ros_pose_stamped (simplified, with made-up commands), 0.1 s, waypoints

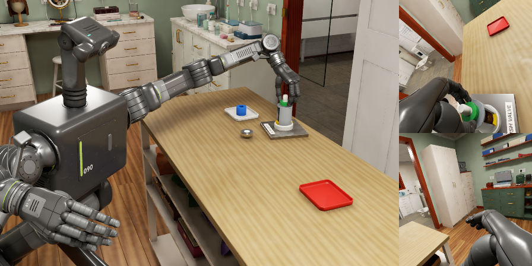R 391 -303 227, 50 65 -58, 87 -42 28, 96, tips 15 -12 123, 21 106 124, 4 106 125, -13 107 122, -28 104 102. L 406 717 129, 0 0 -100, -95 32 0, 32, tips 15 -22 125, 24 -69 126, 7 -69 126, -10 -40 66, -22 -39 59. Base. Camera 889 -785 699, -46 79 -41, 87 49 -2
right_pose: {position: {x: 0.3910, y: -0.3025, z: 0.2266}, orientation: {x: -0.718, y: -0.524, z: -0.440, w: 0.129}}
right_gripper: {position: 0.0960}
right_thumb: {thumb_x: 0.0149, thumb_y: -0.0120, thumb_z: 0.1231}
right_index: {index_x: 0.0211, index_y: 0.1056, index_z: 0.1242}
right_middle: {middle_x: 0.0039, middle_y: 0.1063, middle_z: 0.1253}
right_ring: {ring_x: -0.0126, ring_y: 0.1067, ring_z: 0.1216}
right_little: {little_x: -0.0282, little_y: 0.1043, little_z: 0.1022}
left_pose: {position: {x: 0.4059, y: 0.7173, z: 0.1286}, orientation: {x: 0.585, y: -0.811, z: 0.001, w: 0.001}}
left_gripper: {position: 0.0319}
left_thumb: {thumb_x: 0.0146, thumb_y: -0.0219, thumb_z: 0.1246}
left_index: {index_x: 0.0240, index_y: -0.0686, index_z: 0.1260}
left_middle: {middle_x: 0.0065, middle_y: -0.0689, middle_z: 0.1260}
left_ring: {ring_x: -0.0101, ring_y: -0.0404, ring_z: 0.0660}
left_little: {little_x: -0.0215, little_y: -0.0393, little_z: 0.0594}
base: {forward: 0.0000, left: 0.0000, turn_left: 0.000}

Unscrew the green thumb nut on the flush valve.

right_pose: {position: {x: 0.3904, y: -0.3026, z: 0.2268}, orientation: {x: -0.717, y: -0.524, z: -0.441, w: 0.129}}
left_pose: {position: {x: 0.4050, y: 0.7175, z: 0.1286}, orientation: {x: 0.810, y: -0.587, z: 0.004, w: 0.001}}
left_gripper: {position: 0.0137}
left_thumb: {thumb_x: 0.0169, thumb_y: -0.0405, thumb_z: 0.1199}
left_index: {index_x: 0.0231, index_y: -0.0581, index_z: 0.1234}
left_middle: {middle_x: 0.0055, middle_y: -0.0589, middle_z: 0.1220}
left_ring: {ring_x: -0.0100, ring_y: -0.0404, ring_z: 0.0608}
left_little: {little_x: -0.0204, little_y: -0.0393, little_z: 0.0560}
base: {forward: 0.0001, left: -0.0002, turn_left: 0.000}
